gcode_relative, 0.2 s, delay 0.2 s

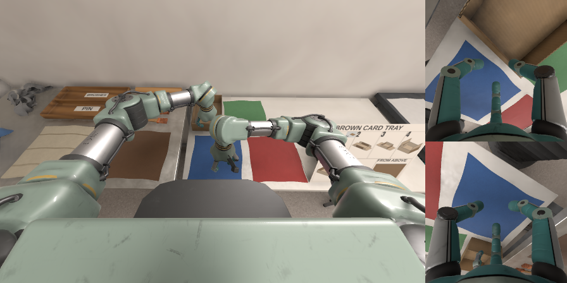R 358 -39 921, 0 0 -100, 8 100 0, 51, tips 0 -34 146, 29 17 146, -29 17 146. L 596 22 896, 16 -2 -99, 94 -28 16, 51, tips 0 34 146, 29 -17 147, -29 -17 147. Base. Head 0 57. Camera 97 0 1494, 54 0 -84, 0 -100 0

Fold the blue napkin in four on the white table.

T1 G91 G1 X-1.2 Y2.5 Z-3.7 A0.0 B0.0 C0.0 S51.5
T2 G91 G1 X-5.3 Y-4.7 Z4.3 A0.7 B0.7 C-7.5 S51.7
